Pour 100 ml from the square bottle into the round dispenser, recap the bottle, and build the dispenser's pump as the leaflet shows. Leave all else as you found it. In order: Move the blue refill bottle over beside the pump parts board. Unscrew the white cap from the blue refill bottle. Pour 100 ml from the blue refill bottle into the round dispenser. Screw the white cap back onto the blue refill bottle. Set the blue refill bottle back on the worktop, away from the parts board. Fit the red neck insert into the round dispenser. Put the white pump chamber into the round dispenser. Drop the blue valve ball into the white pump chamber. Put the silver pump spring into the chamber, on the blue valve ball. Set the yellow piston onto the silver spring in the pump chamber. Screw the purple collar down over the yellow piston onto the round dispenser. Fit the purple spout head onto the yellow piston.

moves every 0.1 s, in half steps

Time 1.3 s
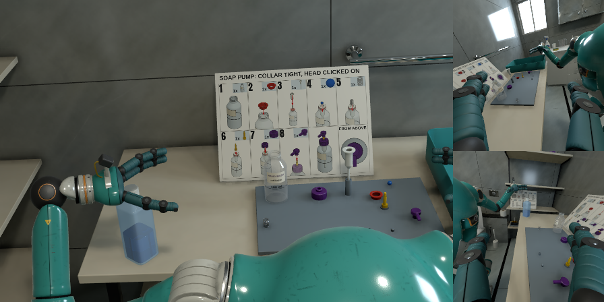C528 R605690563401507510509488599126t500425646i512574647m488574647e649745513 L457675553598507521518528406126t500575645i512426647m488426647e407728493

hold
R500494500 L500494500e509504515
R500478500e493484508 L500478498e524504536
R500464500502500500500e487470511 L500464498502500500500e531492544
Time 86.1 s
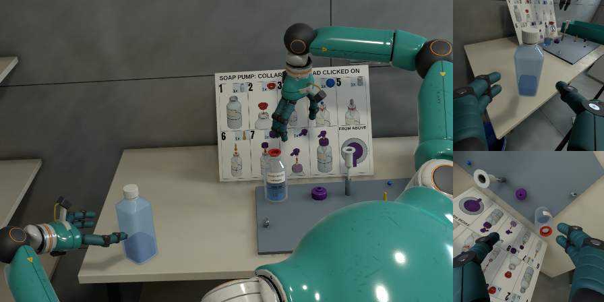C528 R535684625495598519424509435093t500443646i512553647m488553647e608637591 L419707560561537570575502434090t500554645i512447647m488447646e423720467

R606524485526500506500t500507500i500489497m500489497
R602524484522500506500t500508500i500489491m500489492
R600522484520500504500t500508500i500487485m500488486
R583516489514500503500t500508496i500489487m500488487
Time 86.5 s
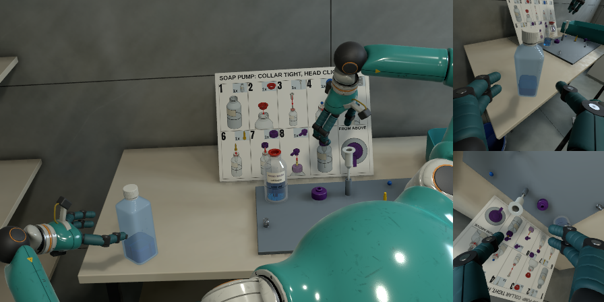C528 R557689622491593537424517438068t500452646i512536639m488537639e634647583 L419707560561537570575502434090t500554645i512447647m488447646e423720467

R559510493508500501500t500509492i500496493m500496493
R533506495504500500500t500509490i500497497m500497496
R512502497t500512488i500502500m500502500
R502500500t500508498i500499499m500499499
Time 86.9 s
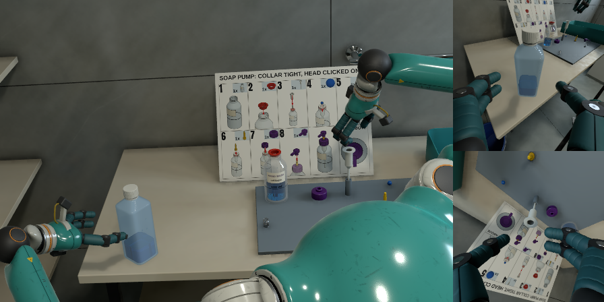C528 R566691621489591541424519438050t500464635i512531631m488531631e642653577 L419707560561537570575502434090t500554645i512447647m488447646e423720467

Rt500498500i500498499m500498499
Rt500499497
Rt500501495i500498500
Rt500504495m500499500
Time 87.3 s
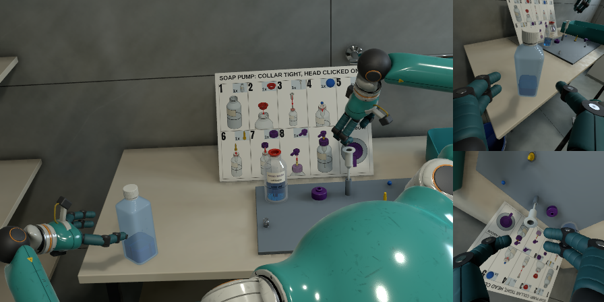C528 R566691621490591541424519438046t500466631i512529630m488530630e642653578 L419707560561537570575502434090t500554645i512447647m488447646e423720467

R500504502498500498500t500500501m500499500
R499512506490500497500t500502500i500497499m500497499
R497522512482500496500t500499500i500499500m500499500
R495528514474500494500t500503498i500498499m500498499
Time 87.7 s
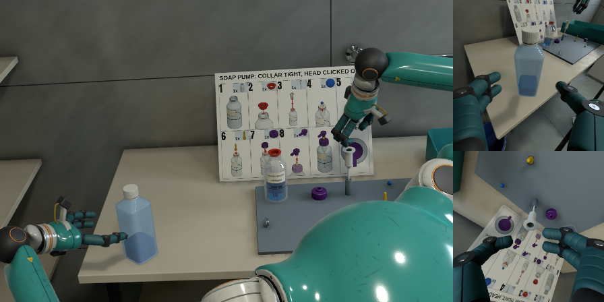C528 R566693622491594534424516437042t500468630i512527630m488528630e640652579 L419707560561537570575502434090t500554645i512447647m488447646e423720467

R495528516469500491500t500502499i500502501m500501501
R497528516465500491500t500502499i500499500m500499500
R497530514467500491500i500502501m500501501
R497530510473500492500i500501500
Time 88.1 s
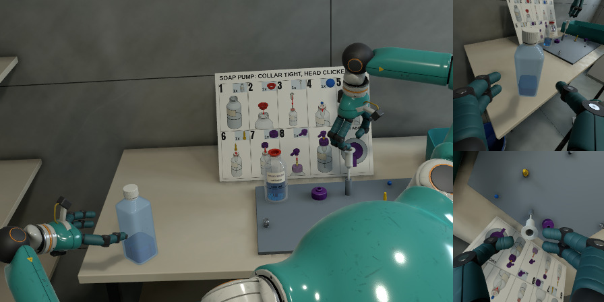C528 R565700625497600509425504435040t500470629i512528630m488528630e632649585 L419707561561537570575502434090t500554645i512447647m488447646e423720467

R499528506480500494500
R500530502490500497500m500501500
R500532500
R500534500
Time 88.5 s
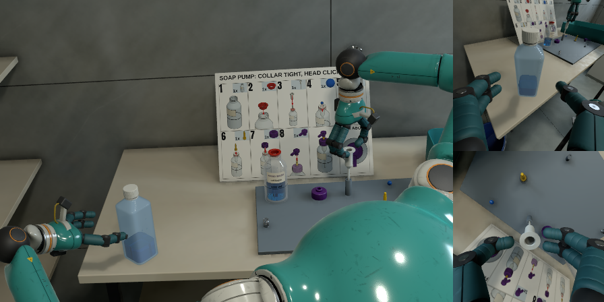C528 R565707625500600500425500434041t500470629i512529631m488529631e629649587 L419707560561537570575502434090t500554645i512447647m488447646e423720467

R500528500
R500516500
hold
hold
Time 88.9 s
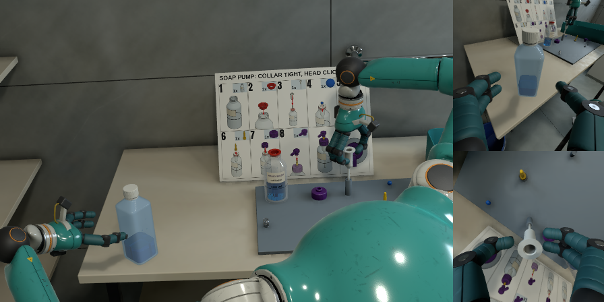C528 R565710625500600500425501434041t500470629i512529630m488529631e629650587 L419707560561537570575502434090t500554645i512447647m488447646e423720467

hold
R498500502
R496500504
R498500504
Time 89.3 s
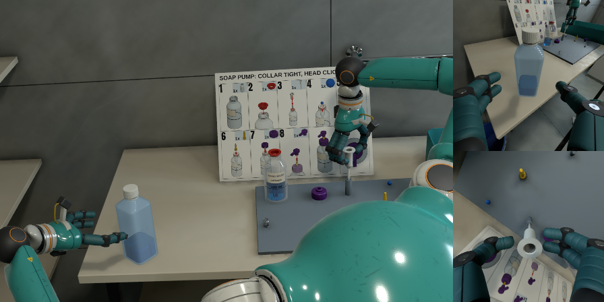C528 R565710626500600501425501434041t500470629i512529630m488529631e628650587 L419707560561537570575502434090t500554645i512447647m488447646e423720467

hold
hold
R500500500
Rt500504501i500496500m500496500
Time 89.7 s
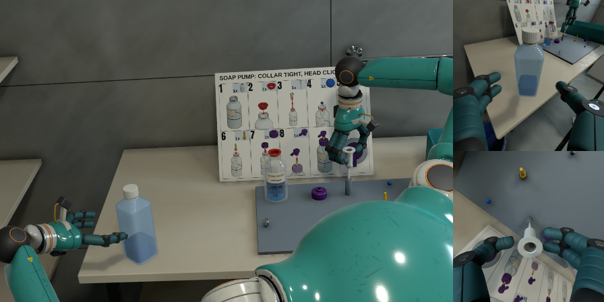C528 R565710626500600501425501434041t500470629i512529630m488529631e628650588 L419707560561537570575502434090t500554645i512447647m488447646e423720467

Rt500505501i500495500m500495500
Ri500495500m500495500
Rt500503500i500495500m500495500
Rt500502500i500495500m500495500
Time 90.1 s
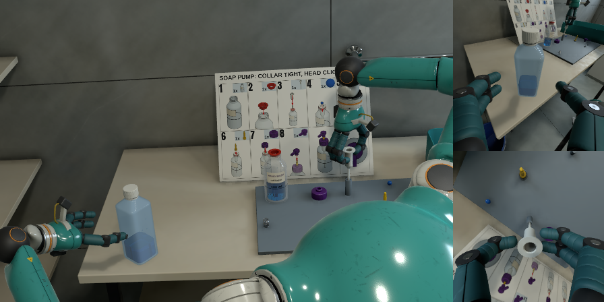C528 R564710626500600501425501434031t500475630i512523630m488524631e628650588 L419707560561537570575502434090t500554645i512447647m488447646e423720467

Rt500502500i500495500m500495500
Rt500503500i500495500m500495500
Rt500503499i500495500m500495500
Rt500504499i500495500m500495500
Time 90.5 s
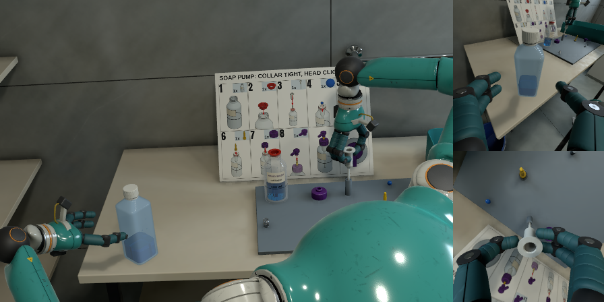C528 R564710626500600501425501434023t500478630i512518630m488518631e628650588 L419707560561537570575502434090t500554645i512447647m488447646e423720467

Rt500504500i500495500m500495500
Rt500504500i500495500m500495500
Rt500504500i500495500m500495500
Rt500504500i500495500m500495500
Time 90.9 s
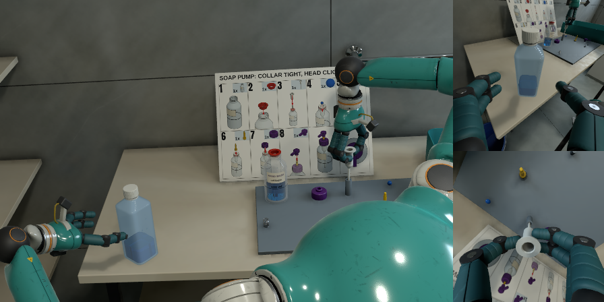C528 R564710626500600501425501434013t500482630i512512631m488512631e628650588 L419707560561537570575502434090t500554645i512447647m488447646e423720467

Rt500500499i500499500m500499500
Rt500502498i500499498m500499498
Rt500504497i500497498m500497498
Rt500505497m500496497
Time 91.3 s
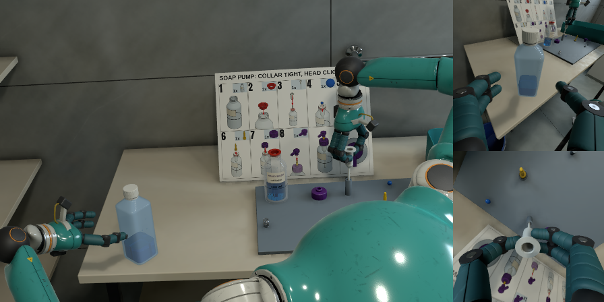C528 R564710626500600501425500434012t500483629i512512630m488512631e628650588 L419707560561537570575502434090t500554645i512447647m488447646e423720467

Ri500496498m500496498
Rt500505498i500495498m500495498
hold
hold
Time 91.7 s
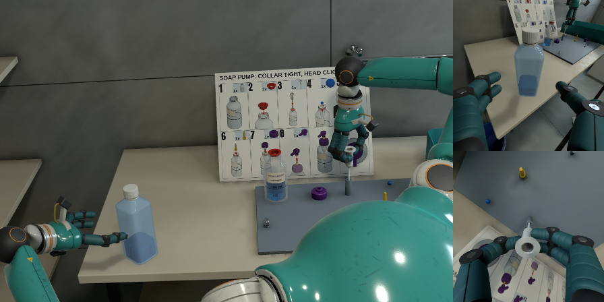C528 R564710626500600500425500434011t500483629i512511630m488512631e628650588 L419707560561537570575502434090t500554645i512447647m488447646e423720467

R500478500
R500456500
R500444500
R498442502
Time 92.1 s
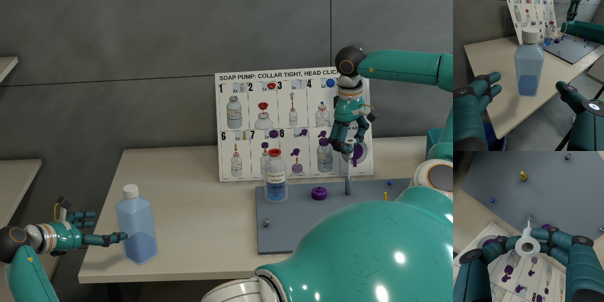C528 R564703626500600500425500434011t500483629i512511631m488512631e628649587 L419707560561537570575502434090t500554645i512447647m488447646e423720467

R488436501
R472430500
R452428500
R432428502
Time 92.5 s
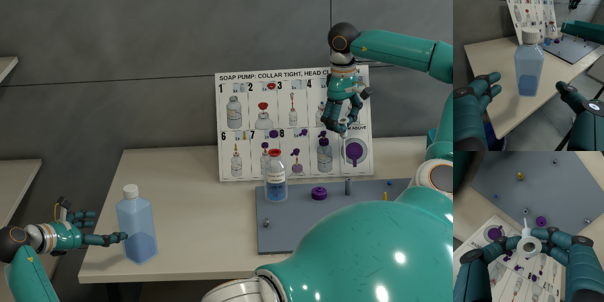C528 R560690626500600500425500434010t500484629i512511631m488511631e622644589 L419707561561537570575502434090t500554645i512447647m488447646e423720467

R419436503
R414444501
R410452500e409464508
R407460502
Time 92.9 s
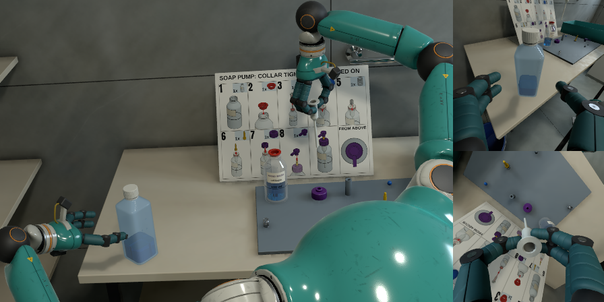C528 R542676626500600500425500434010t500484629i512511631m488511631e603637592 L419707561561537570575502434090t500554645i512447647m488447646e423720467

R407472502
R414486501
R432498500
R452506502
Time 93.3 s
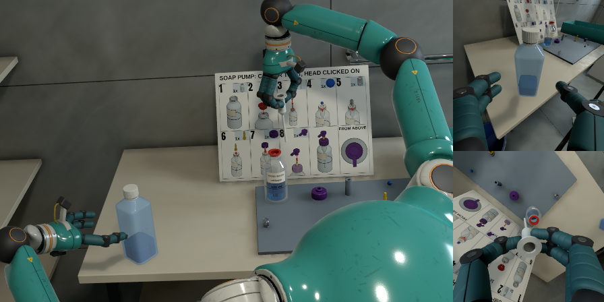C528 R521671627500600500425500434010t500484629i512511631m488511631e584634592 L419707561561537570575502434090t500554645i512447647m488447646e423720467

R476506502
hold
hold
hold
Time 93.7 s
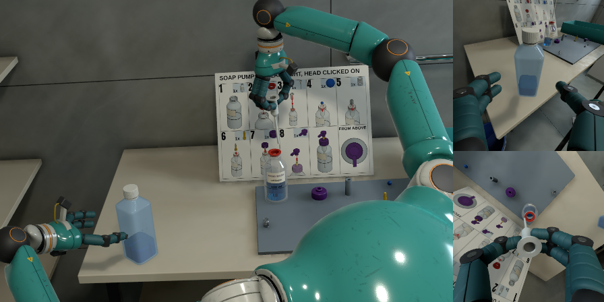C528 R518671627500600500425500434010t500484629i512511631m488511631e581634592 L419707560561537570575502434090t500554645i512447647m488447646e423720467

R496504500494500505500
R492508499487500509500
R496518502489500509500
R498526500493500507500
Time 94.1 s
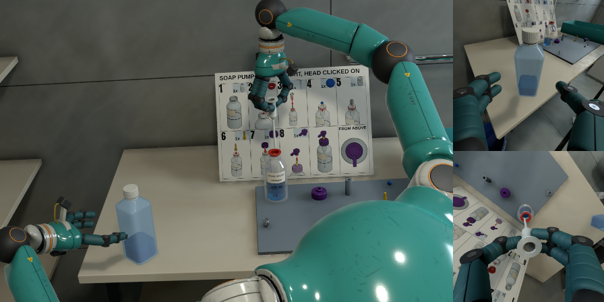C528 R517673627495600494425492434010t500484629i512511631m488511631e581636594 L419707561561537570575502434090t500554645i512447647m488447646e423720467

R500534500
R500538500
R500542498
R500542500
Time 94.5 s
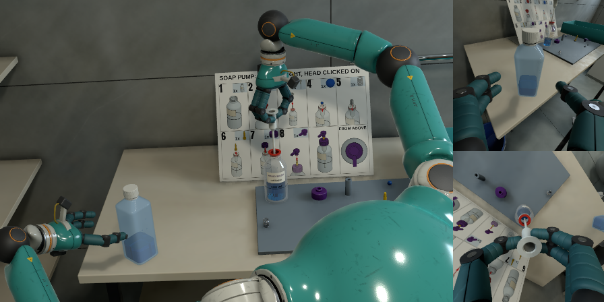C528 R517680627493600493425490435010t500484629i512511631m488511631e584640595 L419707560561537570575502434090t500554645i512447647m488447646e423720467

R500540500498500500500
R500540500
R500540500
R500542500e508508503
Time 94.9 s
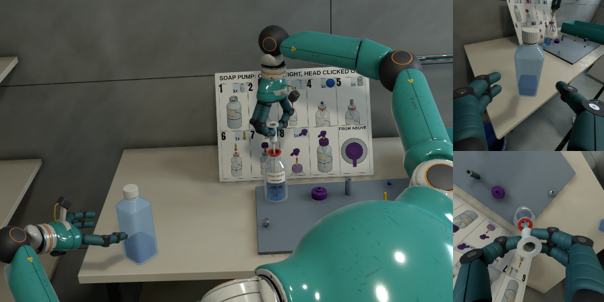C528 R517691627494599492425490435010t500484629i512511631m488511631e586643597 L419707560561537570575502434090t500554645i512447647m488447646e423720467

R500540500
R500538500t500504499i500495497m500495497
R500538500
R500534500
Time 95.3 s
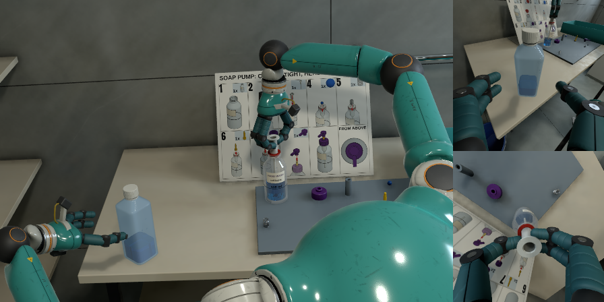C528 R517698627494599492425490435010t500484629i512511631m488511631e587646598 L419707560561537570575502434090t500554645i512447647m488447646e423720467

R500520500
hold
hold
hold
